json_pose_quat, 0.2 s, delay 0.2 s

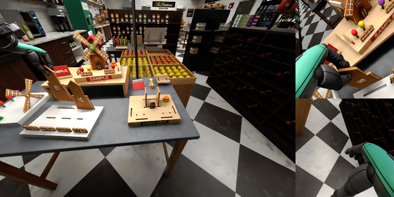R 278 -487 294, 1 0 -100, 78 -62 1, 96, tips 15 -12 123, 21 106 124, 4 106 125, -13 107 122, -28 104 102. L 649 435 245, -1 -2 -100, -99 12 1, 2, tips 15 -37 125, 24 -53 126, 6 -54 125, -10 -42 57, -22 -42 52. Base. Head -4 30. Camera 163 -6 450, 77 -7 -63, -8 -100 1
{"right": {"position": [0.278, -0.487, 0.294], "rotation": [0.003, 0.901, 0.434, 0.002], "gripper": 0.096, "thumb": [0.015, -0.012, 0.123], "index": [0.021, 0.106, 0.124], "middle": [0.004, 0.106, 0.125], "ring": [-0.013, 0.107, 0.122], "little": [-0.028, 0.104, 0.102]}, "left": {"position": [0.649, 0.435, 0.245], "rotation": [0.009, 0.663, -0.748, 0.004], "gripper": 0.002, "thumb": [0.015, -0.037, 0.125], "index": [0.024, -0.053, 0.126], "middle": [0.006, -0.054, 0.125], "ring": [-0.010, -0.042, 0.057], "little": [-0.022, -0.042, 0.052]}, "base": [0.000, 0.000, 0.000], "head": [-0.078, 0.517]}

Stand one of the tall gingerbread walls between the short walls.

{"right": {"position": [0.278, -0.487, 0.293], "rotation": [0.002, 0.901, 0.434, 0.002]}, "left": {"position": [0.666, 0.341, 0.266], "rotation": [0.003, 0.674, -0.739, 0.002], "gripper": 0.000, "thumb": [0.016, -0.052, 0.120], "index": [0.022, -0.045, 0.123], "middle": [0.005, -0.048, 0.122], "little": [-0.022, -0.042, 0.051]}}
